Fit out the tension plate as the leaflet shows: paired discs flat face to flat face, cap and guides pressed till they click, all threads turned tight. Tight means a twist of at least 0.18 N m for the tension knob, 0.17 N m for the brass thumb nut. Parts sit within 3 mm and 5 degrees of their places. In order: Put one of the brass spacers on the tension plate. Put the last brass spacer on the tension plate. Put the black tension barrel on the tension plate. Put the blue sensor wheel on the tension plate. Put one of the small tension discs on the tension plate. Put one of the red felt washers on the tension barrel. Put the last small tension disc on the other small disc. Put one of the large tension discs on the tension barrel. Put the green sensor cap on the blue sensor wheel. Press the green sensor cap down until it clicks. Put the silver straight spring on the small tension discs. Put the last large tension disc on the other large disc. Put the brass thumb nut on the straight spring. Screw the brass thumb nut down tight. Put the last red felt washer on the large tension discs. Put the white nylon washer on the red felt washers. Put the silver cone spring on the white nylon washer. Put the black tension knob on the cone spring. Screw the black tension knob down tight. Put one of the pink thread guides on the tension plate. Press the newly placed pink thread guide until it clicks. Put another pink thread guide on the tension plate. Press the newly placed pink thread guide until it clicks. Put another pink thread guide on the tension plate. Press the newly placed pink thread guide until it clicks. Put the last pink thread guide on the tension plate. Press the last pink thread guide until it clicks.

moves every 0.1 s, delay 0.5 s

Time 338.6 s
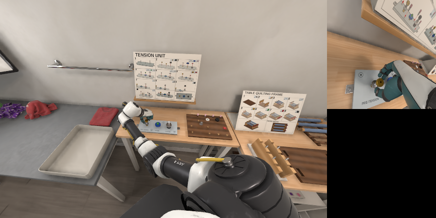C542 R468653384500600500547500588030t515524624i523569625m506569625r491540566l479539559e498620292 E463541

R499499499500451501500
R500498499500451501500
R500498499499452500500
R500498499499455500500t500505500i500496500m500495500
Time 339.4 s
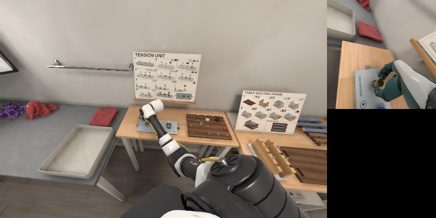C542 R468653384501600501418500557030t515524624i523569625m506569625r491540566l479539560e521622303 E463541

R500499499500499500500i500496500m500499500
R500499499500502500500i500498500m500500499
R501499499500520500500t501509498i500498499m500496498r500501499
R501499498500539500500t502515496i499496498m500493497r500500497l500500497
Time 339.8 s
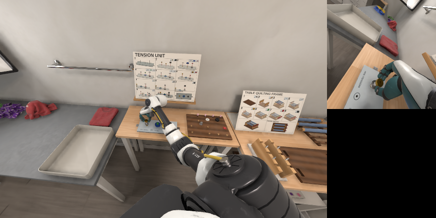C542 R468653384500600500403500525022t515528625i523565625m506564625r491540566l479539560e522618308 E463541

R500499498500547500500t502513497m500493498l501500497
R499499498500549500500t502513496i499494498m500492497r500500497
R499498498500550500500t502514496i499493498m499491497r500500497l501501497
R499498499500549499500t503516496i499492498
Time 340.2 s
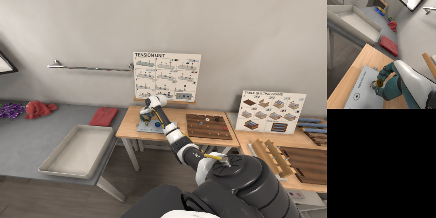C542 R468653384500600500404500530021t515527625i524562626m506563625r491540566l479539560e522620306 E463541

R499499499500549499500t503517495i498491497m499489496r499500497l500500498
R499498499500549499500m500490496r499500497l500500498
R500499498500549499500m500491496l500500498
R500499498500550499500r500501498l500501498
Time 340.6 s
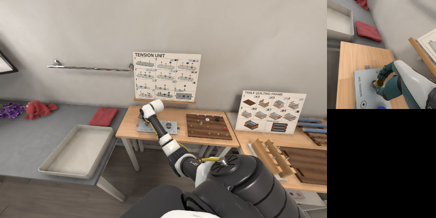C542 R468653384499600500445500584018t514530624i524563625m507562625r491540563l479539557e514626294 E463541

R499498499500550500500
R499498499500548500500
R499498498500544499500r500501499l500501499
R499498498499540499500
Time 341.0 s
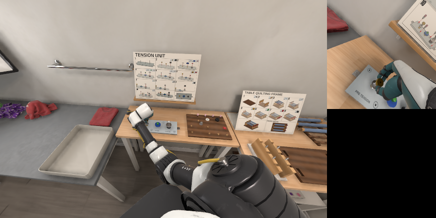C542 R468653384499600500515500599017t514530624i523562625m506561625r490540559l479539553e500622291 E463541

R499498499499531500500t502510497i499495499m500495498
R500498498500516500500t500501500i500499500m500499500r500499501l500499501
R500498498500505500500t500498500i500502500m500502500
Rt501496500i500504500m500503500
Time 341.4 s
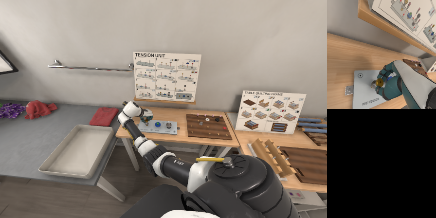C542 R468653384499600501576500565017t514530624i523562625m506561625r490541558l479540552e489610300 E463541

R500498499500493500500t501496500i500504500m500504500
R500498499500478500500m500503500
R500498498500465500500m500503500r500500501l501500501
R500498498500458500500i500501500m500503500r500500503l500500503
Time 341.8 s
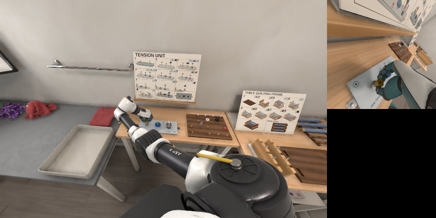C542 R469653384500600501594500533019t514528624i524562625m506562625r490540557l478541552e486601306 E463541

R500498499500453500500i500502500r500499504
R500498499501452500500
R500498499501451500500r500501504l500500502
R501498499501451500500r500501504
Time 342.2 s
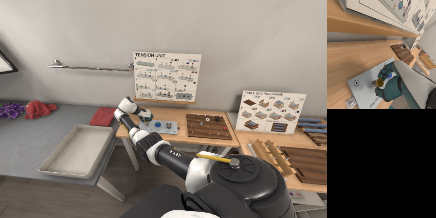C542 R469653384500600500585500552027t514525624i524567625m506567625r490540558l478540552e490610300 E463541

R500498499500451500500
R500499499500451500500l500500502
R500498499500452501500
R500498498500451501500
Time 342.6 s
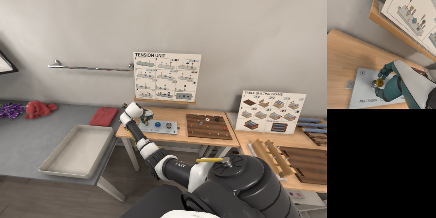C542 R468653384500600500532500595030t514524624i524569625m506569625r490539562l478540555e500622291 E463541

R500498499500451500500l501499502
R500498499500450500500
R499498499499454501500t501505500i500496500m500495500
R500498499499470501500
